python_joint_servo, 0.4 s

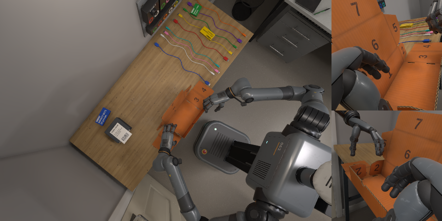R joints -24 45 -10 138 66 -46 0, 384 -137 945, -6 55 -83, 87 44 23, 46, tips 17 15 124, 26 78 125, 6 78 125, -15 79 121. L joints 26 52 -38 105 96 -51 -24, 513 88 932, -21 -38 -90, -53 82 -22, 85, tips 17 4 124, 28 -97 125, 6 -98 125, -17 -97 121. Torso joints 739. Base. Camera 583 71 2068, 3 -7 -100, -89 -46 0
right.servo_j([-0.421, 0.782, -0.183, 2.401, 1.159, -0.804, 0.008])
right.gripper.move(0.046)
right.move_thumb(0.017, 0.015, 0.124)
right.move_index(0.026, 0.078, 0.125)
right.move_middle(0.006, 0.078, 0.125)
right.move_ring(-0.015, 0.079, 0.121)
left.servo_j([0.453, 0.905, -0.657, 1.825, 1.676, -0.891, -0.417])
left.gripper.move(0.085)
left.move_thumb(0.017, 0.004, 0.124)
left.move_index(0.028, -0.097, 0.125)
left.move_middle(0.006, -0.098, 0.125)
left.move_ring(-0.017, -0.097, 0.121)
torso.move(0.739)
base.move(0.000, 0.000, 0.000)

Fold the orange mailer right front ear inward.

right.servo_j([-0.593, 0.703, -0.146, 2.426, 1.150, -0.717, 0.080])
right.move_index(0.026, 0.079, 0.125)
right.move_ring(-0.016, 0.078, 0.121)
left.servo_j([0.574, 0.845, -0.749, 1.816, 1.591, -0.989, -0.544])
left.move_thumb(0.017, 0.005, 0.124)
